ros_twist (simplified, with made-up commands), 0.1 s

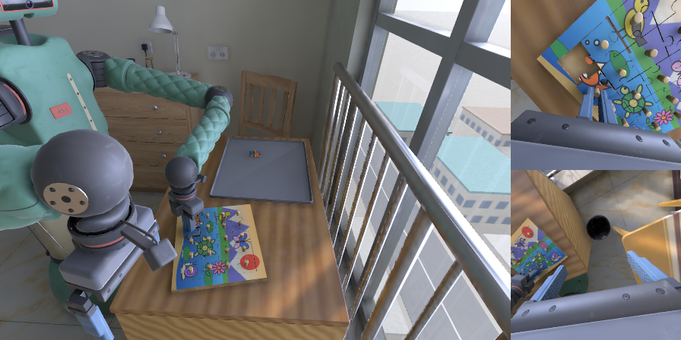R 828 -595 324, 0 0 -100, 0 -100 0, 110. L 696 -208 41, 0 0 -100, 91 -42 0, 10. Base. Camera 1053 -779 702, -21 80 -56, 96 26 2

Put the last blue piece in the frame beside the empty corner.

right_twist: {linear: {x: 0.000, y: 0.000, z: 0.000}, angular: {x: 0.00, y: 0.00, z: 0.00}}
right_gripper: {position: 0.110}
left_twist: {linear: {x: 0.000, y: 0.001, z: -0.014}, angular: {x: -0.04, y: 0.01, z: 0.04}}
left_gripper: {position: 0.000}
cmd_vel: {linear: {x: 0.000, y: 0.000}, angular: {z: 0.00}}
